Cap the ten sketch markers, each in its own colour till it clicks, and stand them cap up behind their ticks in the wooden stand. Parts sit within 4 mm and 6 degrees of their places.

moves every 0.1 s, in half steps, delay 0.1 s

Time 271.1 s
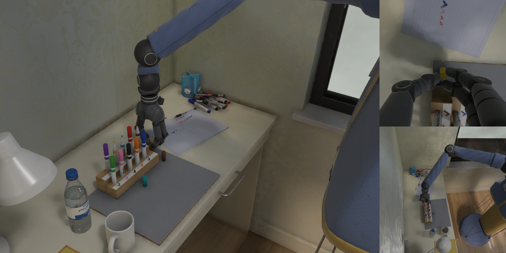C534 R465721546499600500585500447004t500485676i515515679m485508677e552569558

R501478497
R501468497e501480502
R501456497
R501454497500500500500
R502468499
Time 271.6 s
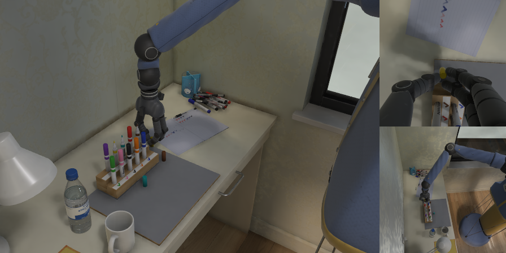C534 R465715545499600500585501447004t500485676i515514679m485508677e554564559

hold
hold
hold
R507476492t500505498i500493497m500498499
R516452483500498500500t500510496i500489496m500495498
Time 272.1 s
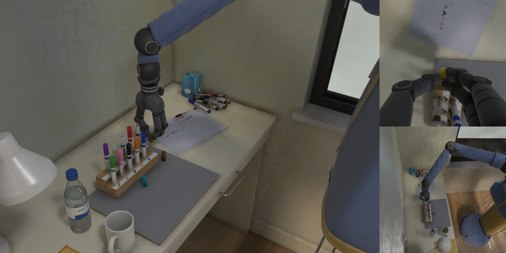C534 R465711546499600500585501447004t500485676i515514679m485508677e555562560

R518424470499496498500t500512495i500487495m500493497
R517406455500494496500t500512495
R499402444500494496500i500486494e490444494
R480410433500494496500i500485494e470448482
R459422427499492494500t500510496e446460467
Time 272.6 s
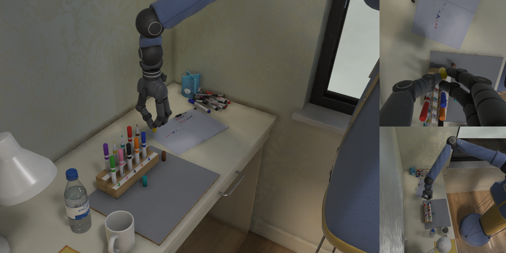C534 R468691537500600500587500450000t500487676i515515679m485502674e558549562

R443436424499492494500
R430452424500494496500
R424466425502492495500
R417482426502490495500
R417498429500490496500e405512424
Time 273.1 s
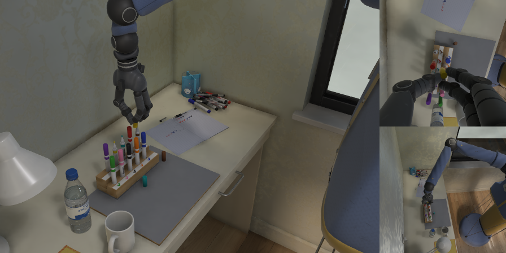C534 R449676515505600500590496458000t500487676i515515679m485502674e535542546

R441516450500492496500e429518440
R467524472501494497500e452522457
R488516490
R498500496500498500500
hold
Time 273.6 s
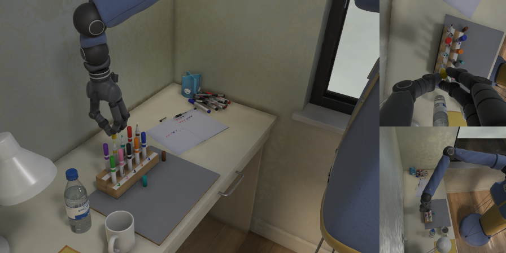C534 R438680506508600500592493462000t500487676i515515679m485502674e524544537

hold
hold
hold
R498504496
R498510496
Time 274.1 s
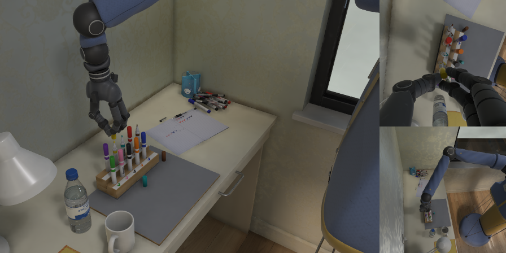C534 R438680506508600500593492463000t500487676i515515679m485502674e524545536

R499512498501500502500
R501512497
R503516496t500509496i500484493
R501520497
R501522497
